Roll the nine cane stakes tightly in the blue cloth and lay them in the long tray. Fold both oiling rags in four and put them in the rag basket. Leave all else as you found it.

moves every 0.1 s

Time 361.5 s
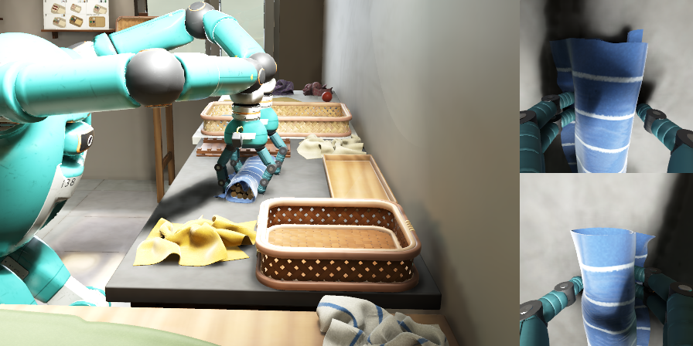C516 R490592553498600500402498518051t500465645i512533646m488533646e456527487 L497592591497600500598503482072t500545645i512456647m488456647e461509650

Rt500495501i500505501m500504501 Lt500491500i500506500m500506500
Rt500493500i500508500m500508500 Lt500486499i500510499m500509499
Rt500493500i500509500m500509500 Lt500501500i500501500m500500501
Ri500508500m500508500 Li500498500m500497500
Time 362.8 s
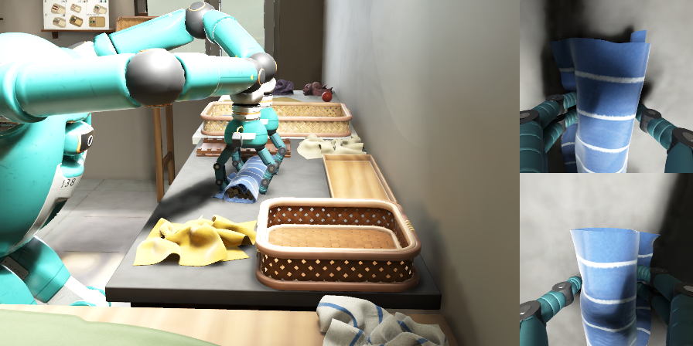C516 R490592553498600500402498518061t500462645i512540646m488540646e456527487 L498592591498600500598502482057t500537645i512462646m488463646e461509650

Rt500498500i500498500m500498500 Li500509499m500509499
Rt500499500i500497500m500497500 Lt500493499i500507499m500507499
Rt500503500 Lt500496500i500504500m500504500
Rt500507500i500496500m500496500 Lt500501500i500500501m500500501
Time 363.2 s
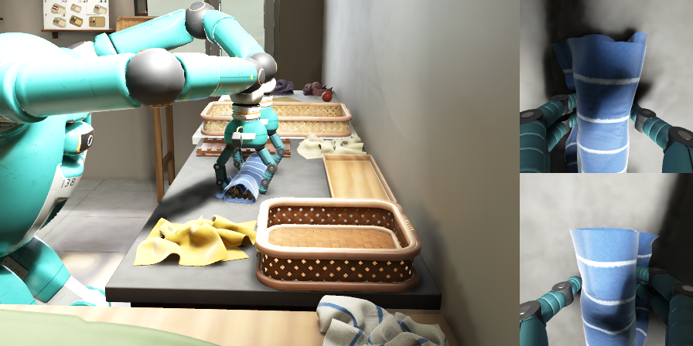C516 R490592553498600500402498517059t500462645i512538646m488538646e456527487 L497592591497600500598503482048t500532645i512467646m488467646e461509650

Rt500506500i500497500m500497500 Lt500506501i500496501m500496501
Ri500497500m500497500 Li500495500m500496500
Rm500497500 Lt500507501i500495500m500495500
Ri500498500 Lt500507500i500496500m500496500
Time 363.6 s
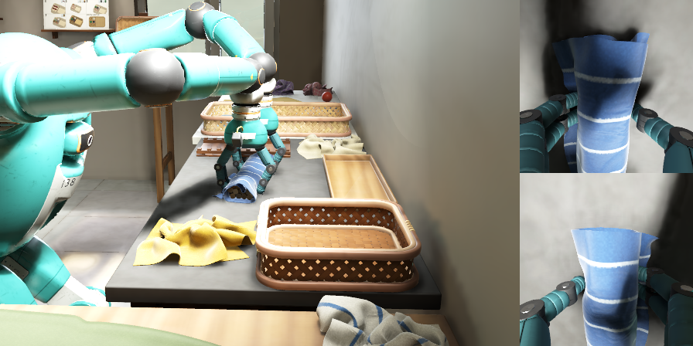C516 R490592553498600500402498518052t500467645i512536647m488537646e456527487 L497591591497600500598503482053t500535645i512464647m488464647e461509650

R500501500m500498500 Li500498500m500498500
Lt500506500i500500501
Rt500501500i500499500 Lt500499500i500501500m500501500
Rt500499500m500499500 Lt500493500i500504500m500504500
